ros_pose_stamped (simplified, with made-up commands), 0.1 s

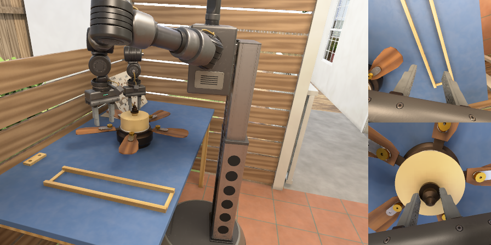R 423 -70 971, 0 0 -100, 82 57 0, 37. L 425 350 1066, 0 0 -100, 65 76 0, 48. Base. Camera 80 1183 1436, 5 -92 -39, -100 -8 6
right_pose: {position: {x: 0.4228, y: -0.0699, z: 0.9707}, orientation: {x: 0.465, y: 0.885, z: -0.002, w: 0.001}}
right_gripper: {position: 0.0373}
left_pose: {position: {x: 0.4247, y: 0.3497, z: 1.0661}, orientation: {x: -0.348, y: -0.938, z: 0.000, w: 0.000}}
left_gripper: {position: 0.0484}
base: {forward: 0.0000, left: 0.0000, turn_left: 0.000}

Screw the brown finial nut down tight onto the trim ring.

right_pose: {position: {x: 0.4231, y: -0.0697, z: 0.9715}, orientation: {x: 0.186, y: 0.983, z: -0.001, w: 0.001}}
left_pose: {position: {x: 0.4247, y: 0.3495, z: 1.0663}, orientation: {x: -0.348, y: -0.938, z: 0.000, w: 0.000}}
